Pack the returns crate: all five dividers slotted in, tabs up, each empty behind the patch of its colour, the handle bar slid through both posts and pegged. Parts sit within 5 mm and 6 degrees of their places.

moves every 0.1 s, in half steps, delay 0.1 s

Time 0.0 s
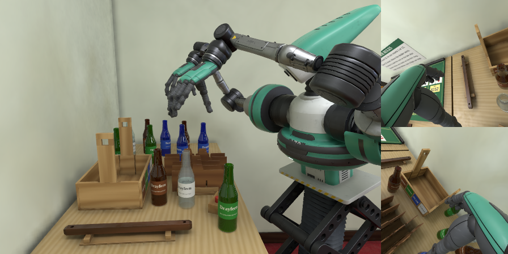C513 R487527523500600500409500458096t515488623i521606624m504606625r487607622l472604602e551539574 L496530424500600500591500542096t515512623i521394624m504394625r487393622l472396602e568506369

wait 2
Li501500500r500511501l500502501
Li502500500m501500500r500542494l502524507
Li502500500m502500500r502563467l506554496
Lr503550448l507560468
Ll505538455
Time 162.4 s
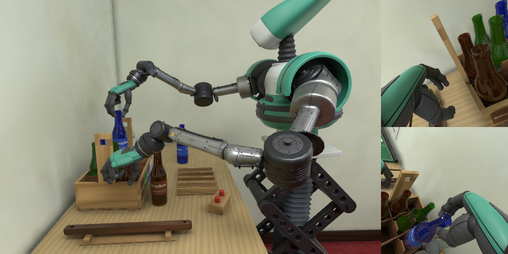C513 R427544489489599491422486439020t515530624i524565625m506565625r490542556l478541551e512530556 L441585431479596518598521504042t515482624i524425625m506425626r490460566l479461560e547549376

R500560500
R500568500
R499574502499500497500
R499568502
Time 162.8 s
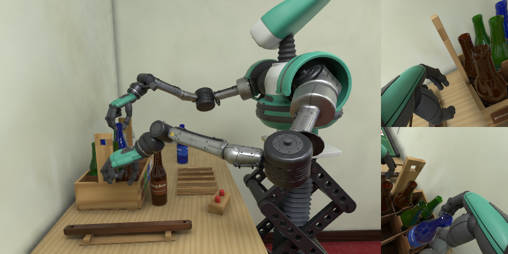C513 R427560489490599491422486439020t515530624i524565625m506565625r490542556l478541551e515538557 L441585431479596518598521504042t515482624i524425625m506425626r490460566l479461560e547549376

R499558502t500517494i498491497m500492497r500501500l500501500
R501542503t500506498i499497499m500497499l500501500
R502526501t500499500i500501500m500501500r500499500l500499500
R502510501i500502500r500499500l500499500
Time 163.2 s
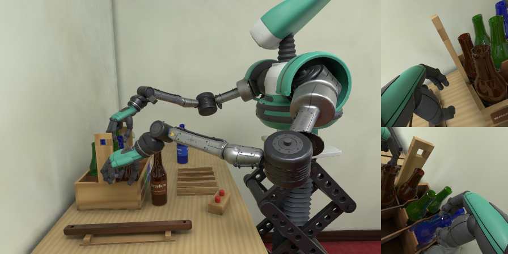C513 R427570489490599491422486439022t514528624i524566625m506565625r490542556l478542551e516543557 L441585431479596518598521504042t515482624i524425625m506425626r490460566l479461560e547549376

R500502500t501499500i500502500m500502500
Rt500498500i500502500m500502500
Rt500494500i500505500m500506500r500500501l501500501
Rt500494500r500499502l501498503
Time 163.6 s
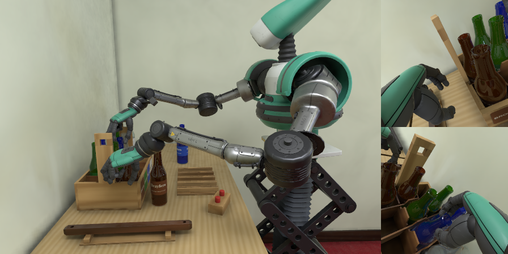C513 R427570489490599491422486439028t515525624i524569625m506569625r490541557l478541551e516543557 L441585431479596518598521504042t515482624i524425625m506425626r490460566l479461560e547549376

Rm500503500r500499505l501499505
R502496501
R502484501l500500502
R499468502r500500502l500500502
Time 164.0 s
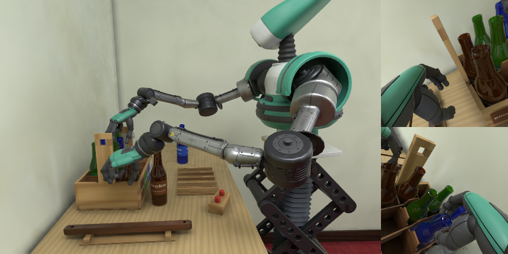C513 R427569489490599491422486439036t515521624i524572625m506572625r490540561l478540556e516542557 L441585431479596518598521504042t515482624i524425625m506425626r490460566l479461560e547549376

R496442509500506500500r500500502
R492420521500512500500t500497500i500503500m500503500r500500502
R482414542499516502500r500500502l501500502e490456515
R475420561499516502500r500500502
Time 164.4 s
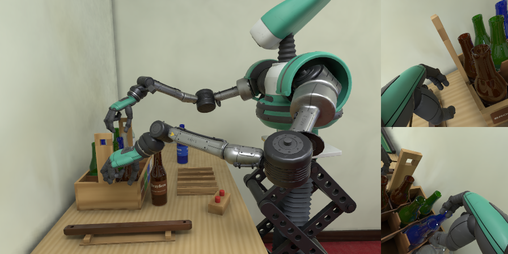C513 R425556493489599491419486444039t515520624i524574625m506573625r490540563l478539558e515538558 L441585431479596518598521504042t515482624i524425625m506425626r490460566l479461560e547549376

R469432576499516502500r500500502
R466446583500516500500l500500501
R464470589500518500500r500500501
R463496593499518502500
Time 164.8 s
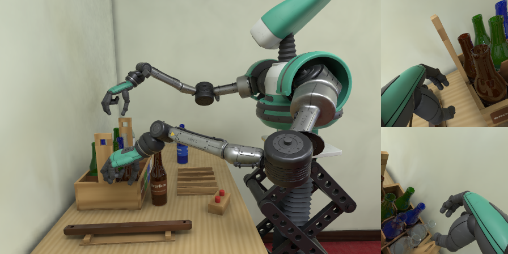C513 R417543512487599492411485456041t515518624i524575625m506575625r490540566l478539560e514529563 L441585431479596518598521504042t515482624i524425625m506425626r490460566l479461560e547549376

R465524594499518502500
R471544589501520503500
R477558583501520503500
R483562573501518503500
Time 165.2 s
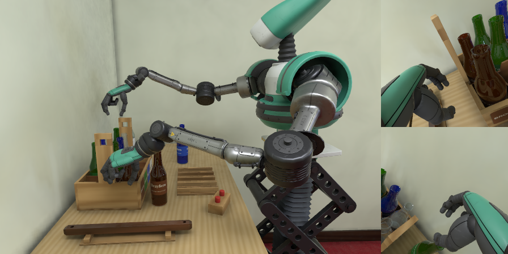C513 R410551531485599494406484469041t515518624i524575625m506575625r490540566l478539560e516531568 L441585431479596518598521504042t515482624i524425625m506425626r490460566l479461560e547549376

R488552553499514502500
R494536534499510502500
R498518516
hold
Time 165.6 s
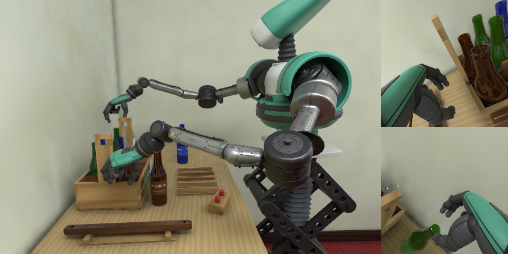C513 R408559539484599495404483476041t515518624i524575625m506575625r490540566l478539560e518535570 L441585431479596518598521504042t515482624i524425625m506425626r490460566l479461560e547549376

hold
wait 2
R499512502
R501526503502502501500
R500542504
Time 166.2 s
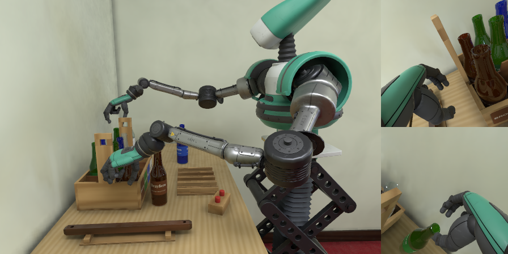C513 R408560540483599495404483476041t515518624i524575625m506575625r490540566l478539560e518535570 L441585431479596518598521504042t515482624i524425625m506425626r490460566l479461560e547549376

R500550504t500502500i500498500m500498500e507514505
R501546503t500508500i500493500m500492500
R501532503t500511500i500489500m500489500
R500516500t500511500i500489500m500489500
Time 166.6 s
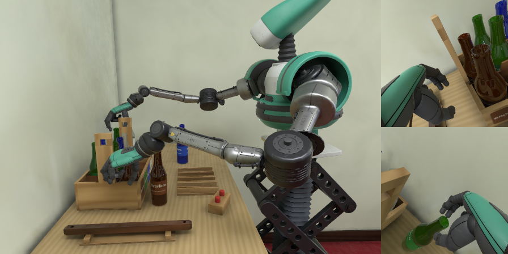C513 R409571540483599496404483477032t515523624i524570625m506570625r490540566l478539560e520539571 L441585431479596518598521504042t515482624i524425625m506425626r490460566l479461560e547549376

Rt500509500i500494500m500496500
Rt501502499i499500499m500499499
Rt502512496i498496498m500495497r500500498l501500498
R500500500t503521493i498490497m500489496r500500497
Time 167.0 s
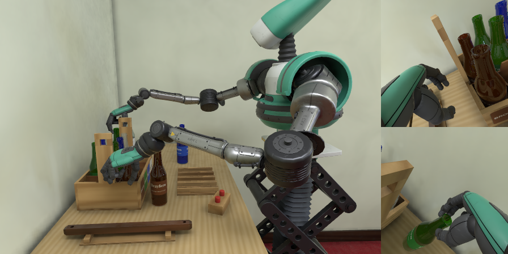C513 R409572540483598496404483477023t515527624i524566625m506566625r490540566l478539560e520539570 L441585431479596518598521504042t515482624i524425625m506425626r490460566l479461560e547549376

R500496500t503523492i499488497m500488495r500500497l501500497
R502490501i499487496m500487495r500500497
R504482500500498500500t502523492r500500497l501500497
R514470497500496500500r500500497
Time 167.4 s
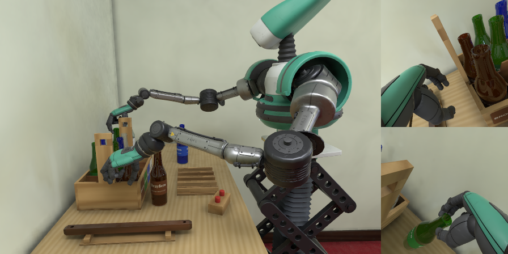C513 R409571540483599496404483477021t515529624i524565625m507564625r490540562l479539556e520539571 L441585431479596518598521504042t515482624i524425625m506425626r490460566l479461560e547549376

R526460493500492500500i498488497r500500497l500500498
R547452488500490500500m499489496r500501497l500500498
R566444484500488500500
R578440480500488500500r500501498l500501498
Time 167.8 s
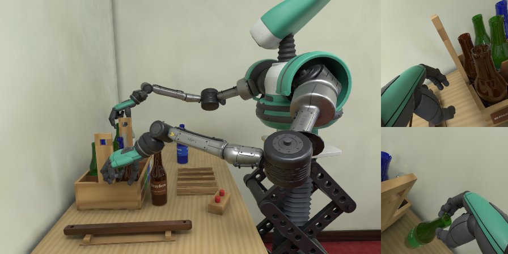C513 R416563538483599496406483471021t515528624i525564625m506564625r490540558l479539553e524539578 L441585431479596518598521504042t515482624i524425625m506425626r490460566l479461560e547549376

R582436475499488497500
R582436469499488497500
R581438462501488498500r499501499l500501499
R574440451501488498500e510482519
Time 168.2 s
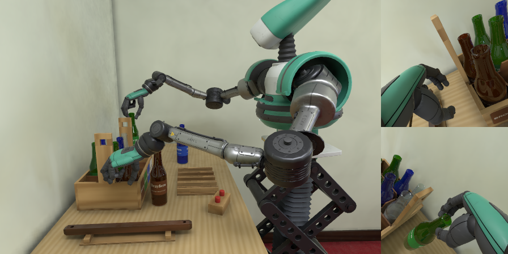C513 R433550533484599494409483463020t515528624i525564625m506564625r490541557l479540552e530537586 L441585431479596518598521504042t515482624i524425625m506425626r490460566l479461560e547549376

R566440439499488497500e496480505
R549446427499488497500r500502499l500501499
R535454413501486498500
R518462402501486498500
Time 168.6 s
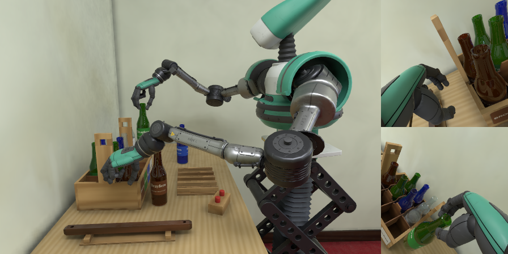C513 R445540521485599493412484456021t515529624i525564625m506564625r490542556l478541551e529535586 L441585431479596518598521504042t515482624i524425625m506425626r490460566l479461560e547549376

R507472398501488498500
R499482395500488500500
R493488395500488500500
R488496395500490500500
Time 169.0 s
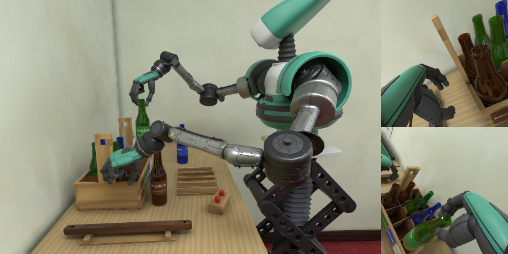C513 R447533497487599492417485446020t515529624i525564625m506564625r490543556l478542550e517532569 L441585431479596518598521504042t515482624i524425625m506425626r490460566l479461560e547549376

R487502399500490500500
R488508412498490499500
R489510432500492500500
R493508457499496502500
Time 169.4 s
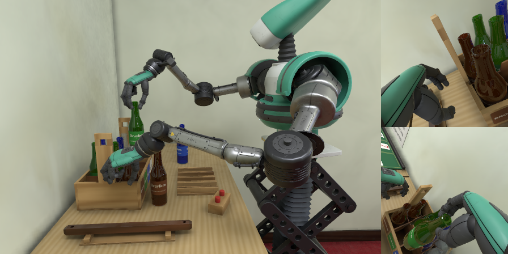C513 R444535476489599492421486441020t515529624i525564625m506564625r490543556l478542550e512530555 L441585431479596518598521504042t515482624i524425625m506425626r490460566l479461560e547549376

R496506477
R499508491e500500500
R501508498
R501508503
